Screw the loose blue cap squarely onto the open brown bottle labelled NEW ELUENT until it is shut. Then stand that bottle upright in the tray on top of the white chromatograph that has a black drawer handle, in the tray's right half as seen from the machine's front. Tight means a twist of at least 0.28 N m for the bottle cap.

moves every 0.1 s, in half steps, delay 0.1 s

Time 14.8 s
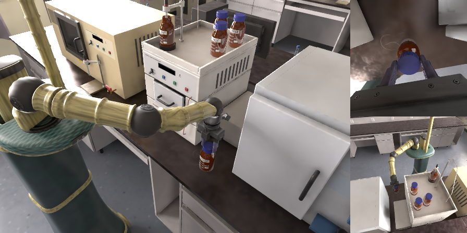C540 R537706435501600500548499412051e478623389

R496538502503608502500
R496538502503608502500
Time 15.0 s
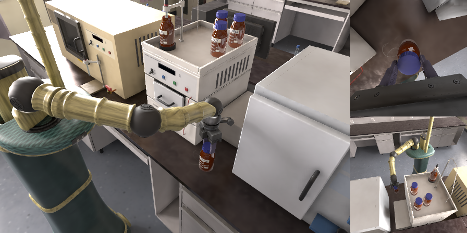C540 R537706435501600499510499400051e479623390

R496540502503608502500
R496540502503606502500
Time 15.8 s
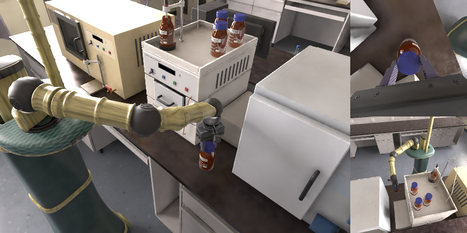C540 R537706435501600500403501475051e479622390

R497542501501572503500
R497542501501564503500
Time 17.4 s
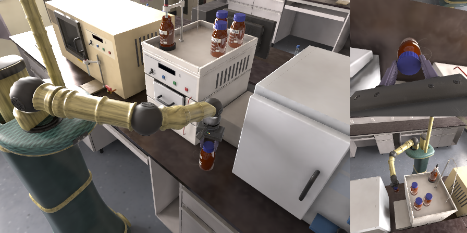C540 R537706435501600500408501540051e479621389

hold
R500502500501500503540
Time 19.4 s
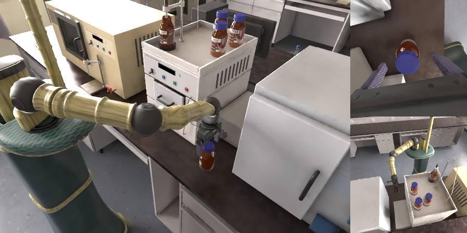C540 R536706435509599494445500417110e478620388

R499512497484452467500
R500516500486456464500e494490477
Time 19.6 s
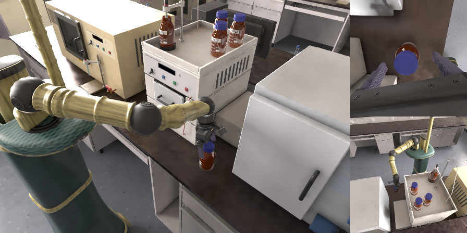C540 R536708435523597491461500408110e478617386

R502520501488460461500e492504473
R503524499491462460500
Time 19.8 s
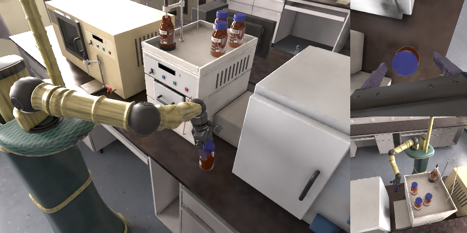C540 R537710435538592491476500403110e477618383

R506528499493464457500e491518474
R506530499496470456500e492524483
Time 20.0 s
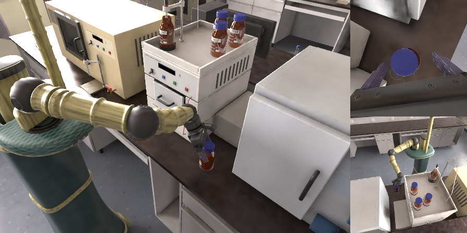C540 R537713435553584495490500401110e476619380

R506534502498472457500e487546477
R508534503499474458500e480568469
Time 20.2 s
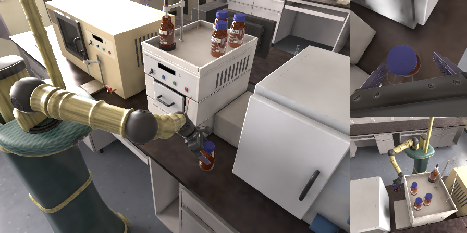C540 R538715435563577499498500400110e475624378

R509530501502478465500
R509524504504482473500
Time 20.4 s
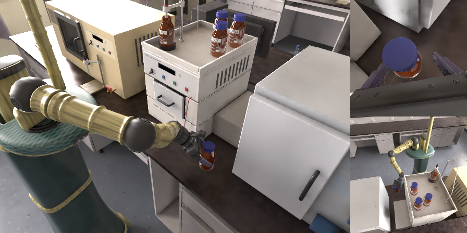C540 R538719435574568505507500400110e472632375

R508518503502488482500
R506512502500494490460
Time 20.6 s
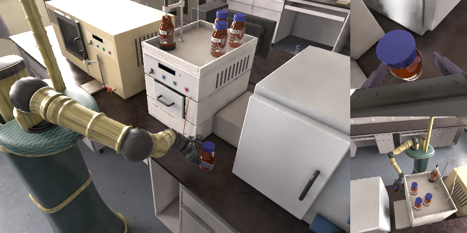C540 R539722436579560511514500401110e471637373

R503504499501498496460
R500500500501500498460
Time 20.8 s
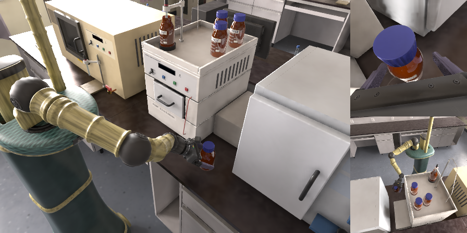C540 R540723436580559512515500401096e470638373

R500498500500500500460
R500500500500500500460
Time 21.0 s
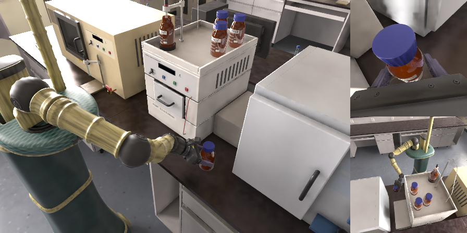C540 R540723436580558512515500401065e470638373

R500500500500500500490
R500500500500500500490
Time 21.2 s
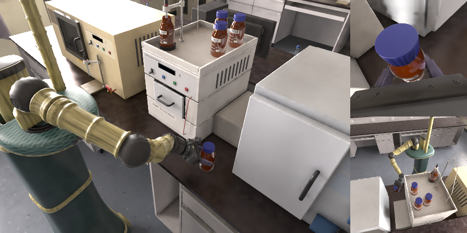C540 R540723436580558512515500401066e470638373

R500500500500500500490
hold
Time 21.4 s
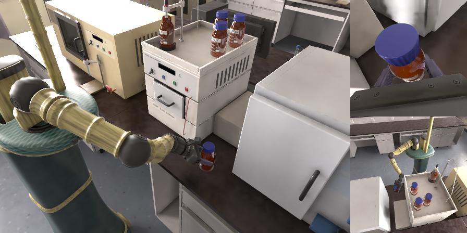C540 R540723436580558512515500401066e470638373

hold
hold
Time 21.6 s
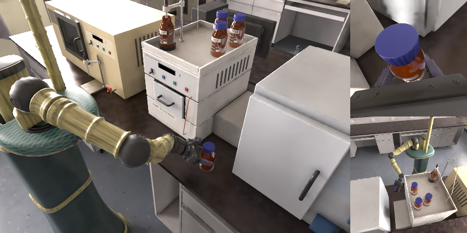C540 R540723436580558512515500401066e470638373

hold
R500494500
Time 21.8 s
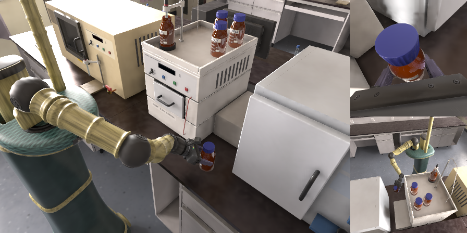C540 R540723436580558512515500401066e470638373

R500488500
R499472502
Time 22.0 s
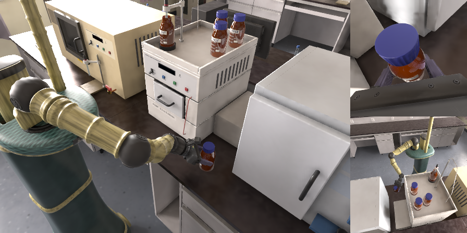C540 R540723436580559512515500401066e470638373

R494454501498498499500
R491434503498496499500
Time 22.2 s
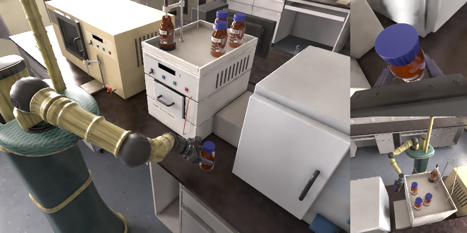C540 R540719436580559512515500401066e471634372

R488420504501496498500
R486410507501494498500e502424482
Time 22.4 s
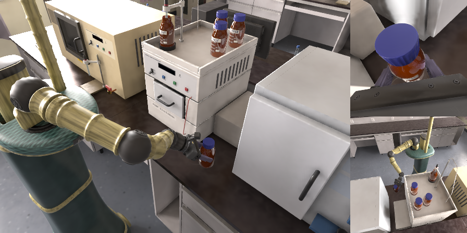C540 R539712436580559513516500401066e471627369

R480400511500492500500e502410487
R477394516500492500500e501410488
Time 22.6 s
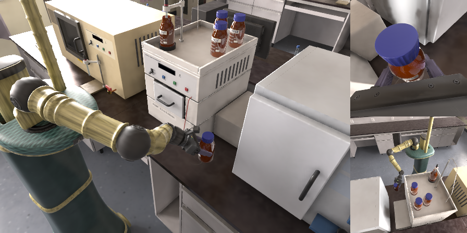C540 R536699437579559516520500402066e471618368

R475394519501492498500e494412491
R473396523501492498500
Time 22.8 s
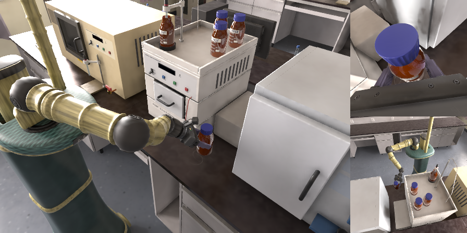C540 R534688439579558518523500403066e470608367

R472396527500492500500
R470394530500492500500
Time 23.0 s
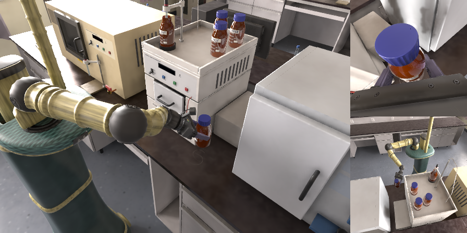C540 R531677442578559521525500403066e469598367

R470394530501492498500
R470394530501492498500
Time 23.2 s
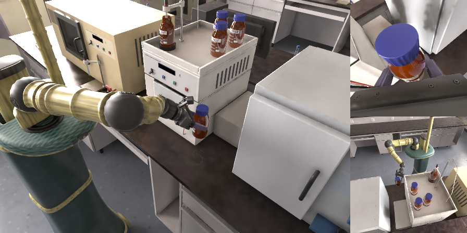C540 R528669444578559522528500404066e467588368

R470394530500492500500
R471396529500492500500
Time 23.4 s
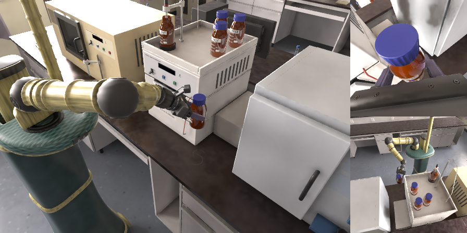C540 R524655448577559525531500405066e464578369

R471394529501492498500
R469396527501492498500
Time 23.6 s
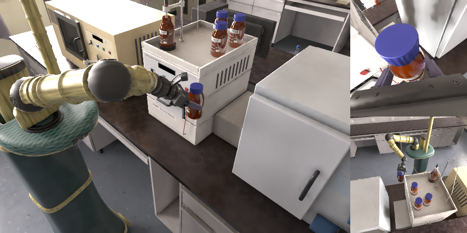C540 R521644451576559528534500406066e460567371

R468396529499492497500
R470398530499492497500
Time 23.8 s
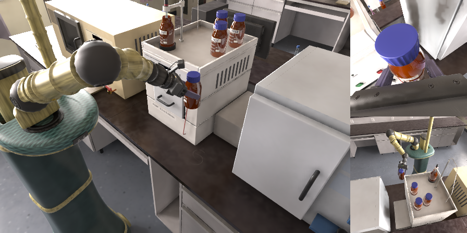C540 R519635454576559530536500407066e454557373

R471398531500492500500
R471404536500492500500
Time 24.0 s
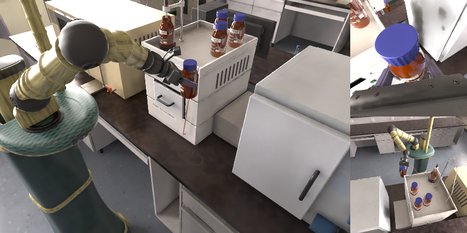C540 R515624457575558532539500408066e446547376

R470412545501490498500e436428541
R472422559501490498500
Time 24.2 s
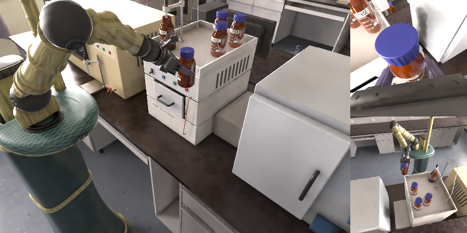C540 R512615461573559534542500409066e439539380

R474432570501490498500
R474446577500490500500
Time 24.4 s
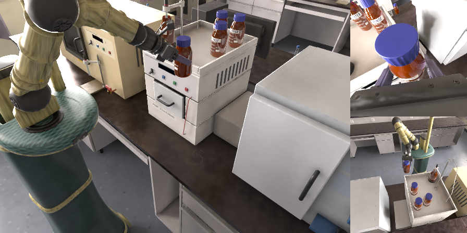C540 R509607468572558537546500411066e435534386

R478458575500490500500
R482468565501492498500
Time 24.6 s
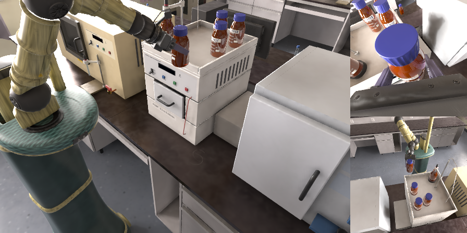C540 R507602476571559540549500413066e433531392

R486474553501494498500
R491482535
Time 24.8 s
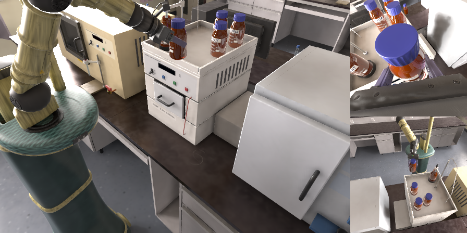C540 R505598485569558542552500414066e433531396

R494488520501498498500
R496494509
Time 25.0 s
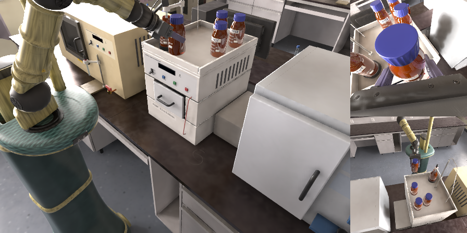C540 R504597487569558542552500415066e434531397

R499496502500498500500
hold
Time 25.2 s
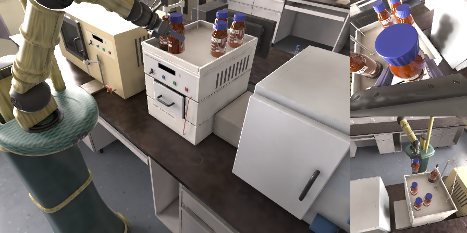C540 R504597488569558543553500415066e434531397

hold
hold
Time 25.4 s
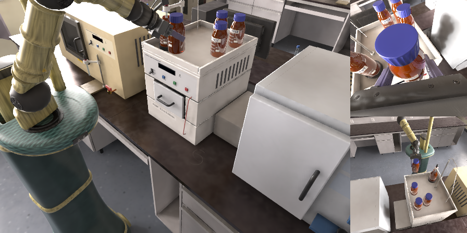C540 R504597488569558543553500415066e434531397

hold
hold
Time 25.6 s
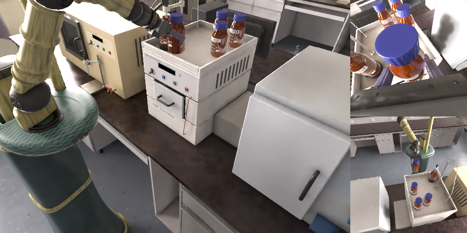C540 R504597488569558543553500415066e434531397

R497496498
hold
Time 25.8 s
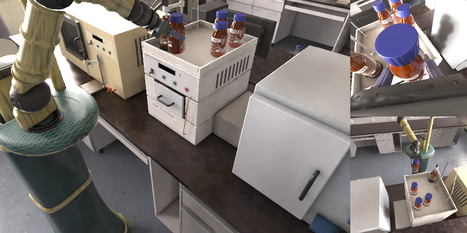C540 R504597487569558543553500415066e434531397

hold
hold
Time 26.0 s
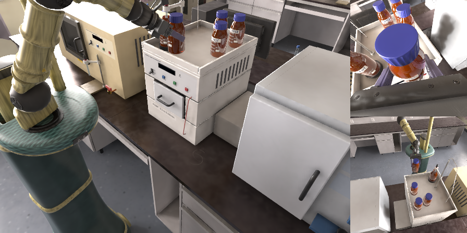C540 R504597487569558543553500415066e433531397

hold
R507498504
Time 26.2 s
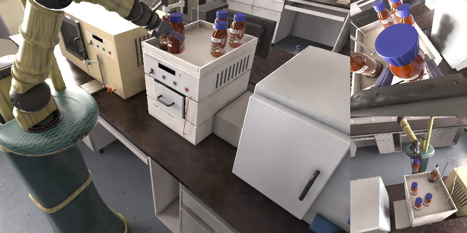C540 R504597487569558543553500415066e433531397

R515500510
R533502520
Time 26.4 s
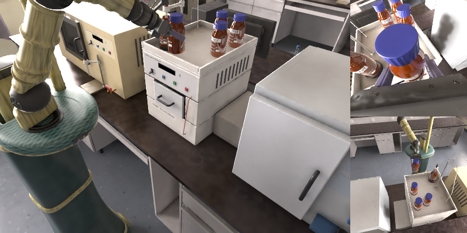C540 R505597488569558543553500415066e435532398

R546502529
R557506537
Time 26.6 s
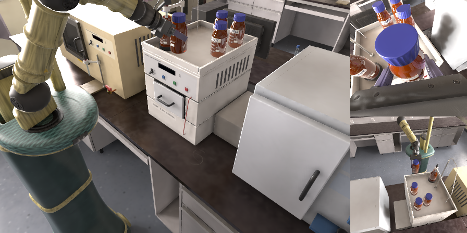C540 R509598490569559543553500415066e440534400

R561510539
R556518535
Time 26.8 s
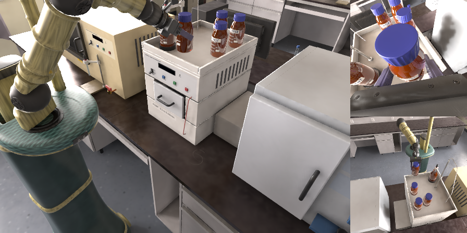C540 R516599495569559543553500415066e446539403

R546526529501500498500
R533536520
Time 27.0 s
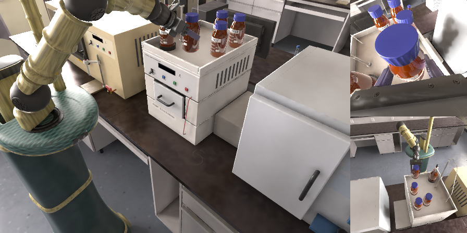C540 R522602498569559543553500415066e451543406

R520544513
R508542506
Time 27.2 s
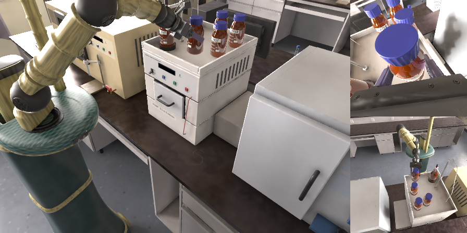C540 R526608501569558543553500415066e455547408

R502536501
R497526501
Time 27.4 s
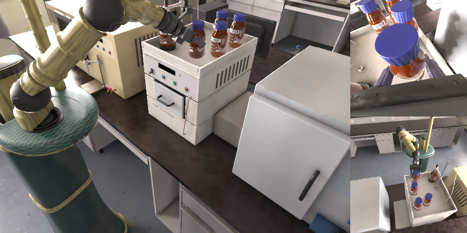C540 R527611501569558543553500415066e458549408

R497518501
R497510501
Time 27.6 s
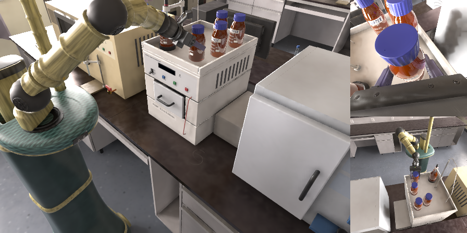C540 R527614501569558543553500415066e459551409

R497504498
hold
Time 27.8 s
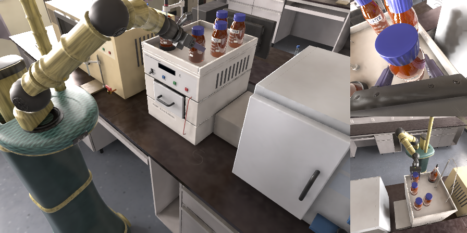C540 R526615501569558543553500415066e459551408

hold
hold
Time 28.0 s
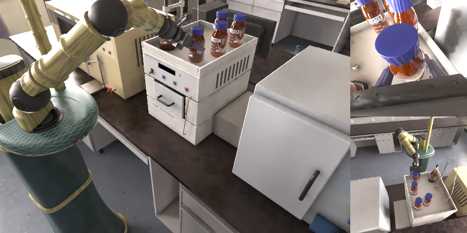C540 R526615501569558543553500415066e459551408

R502502501499500502536
R500500500
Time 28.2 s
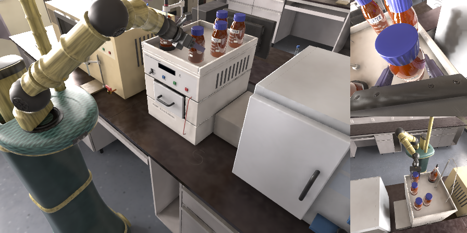C540 R526615501569558543553500415066e459551408

R495494497500500500500
R486486493
